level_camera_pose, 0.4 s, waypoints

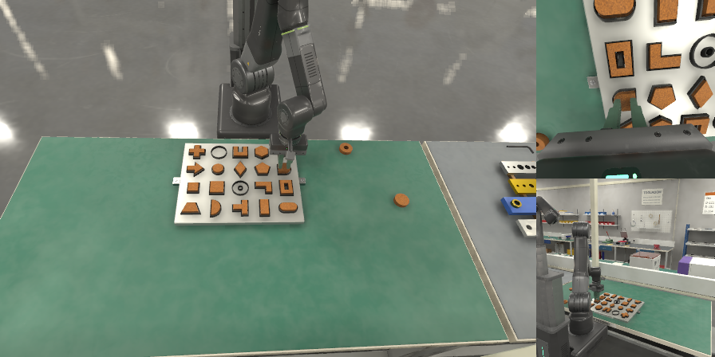R 111 802 649, 0 100 0, -100 0 -5, 16. Base. Camera 853, 6 80 59, 100 -7 0
R528701412500600500400500495016 B500500500

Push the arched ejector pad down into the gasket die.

R528703413
